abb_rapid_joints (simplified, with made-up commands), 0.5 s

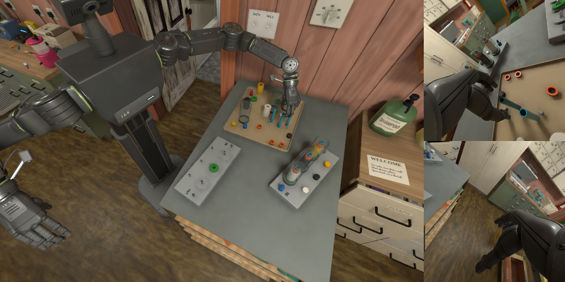R joints 109 113 -82 140 -92 80 -152, 324 -382 1174, 0 0 -100, 100 0 0, 81, tips 13 -10 103, 18 89 104, 3 90 105, -11 90 102, -24 88 86. L joints 64 76 -75 70 120 -55 -60, 510 493 984, 0 0 -100, -77 64 0, 49, tips 12 -8 105, 20 -70 105, 5 -70 106, -8 -34 55, -18 -33 50. Torso joints 800. Base. Camera 697 -198 1651, -41 41 -81, 75 67 -4
T_ROB_R: MoveAbsJ [109.1,113.1,-81.6,140.4,-91.8,79.5,-152.0], v10, fine, tool0;
T_ROB_R: g_MoveTo 80.6;
T_ROB_R: Set_thumb [12.5,-10.4,103.3];
T_ROB_R: Set_index [17.7,89.0,104.3];
T_ROB_R: Set_middle [3.3,89.6,105.3];
T_ROB_R: Set_ring [-10.5,89.9,102.2];
T_ROB_R: Set_little [-23.7,87.9,85.8];
T_ROB_L: MoveAbsJ [64.0,76.3,-75.2,69.9,120.5,-55.4,-60.4], v10, fine, tool0;
T_ROB_L: g_MoveTo 49.1;
T_ROB_L: Set_thumb [12.3,-8.3,104.8];
T_ROB_L: Set_index [20.1,-70.3,105.3];
T_ROB_L: Set_middle [5.4,-69.7,105.5];
T_ROB_L: Set_ring [-8.3,-33.6,55.4];
T_ROB_L: Set_little [-17.6,-32.8,50.2];
Set_torso [800.5];
Set_base [0.0,0.0,0.0];

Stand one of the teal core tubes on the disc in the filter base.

T_ROB_R: Set_thumb [12.5,-10.3,103.3];
T_ROB_L: MoveAbsJ [63.3,76.0,-75.3,69.6,120.7,-54.8,-60.8], v10, fine, tool0;
T_ROB_L: g_MoveTo 40.9;
T_ROB_L: Set_thumb [12.3,-12.3,104.8];
T_ROB_L: Set_index [20.1,-65.3,105.3];
T_ROB_L: Set_middle [5.4,-64.7,105.5];
T_ROB_L: Set_ring [-8.4,-33.6,55.4];
T_ROB_L: Set_little [-17.4,-32.8,50.3];
Set_base [0.1,-0.1,0.0];
